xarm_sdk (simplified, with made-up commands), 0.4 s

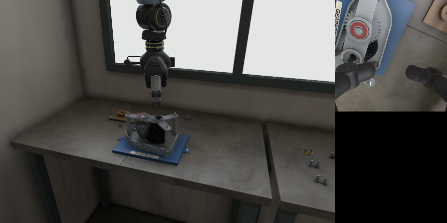R 590 307 152, 3 0 -100, 59 81 2, 42, tips 0 -35 161, 30 124 158, 0 31 161, -30 125 157. Camera 147 -300 463, 57 70 -43, 78 -63 1
arm.set_servo_cartesian([589.7, 307.5, 152.4, 178.8, 1.2, 143.8])
arm.set_gripper_position(236)
arm.move_thumb(0.0, -34.8, 160.5)
arm.move_index(30.3, 123.8, 157.9)
arm.move_middle(0.0, 30.9, 161.0)
arm.move_ring(-30.3, 124.8, 156.9)

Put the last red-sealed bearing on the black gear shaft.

arm.set_servo_cartesian([681.2, 324.1, 108.2, 176.1, 2.7, 168.5])
arm.set_gripper_position(211)
arm.move_thumb(0.0, -31.7, 158.2)
arm.move_index(30.3, 125.0, 157.1)
arm.move_middle(0.0, 29.7, 160.4)
arm.move_ring(-30.3, 125.0, 156.8)
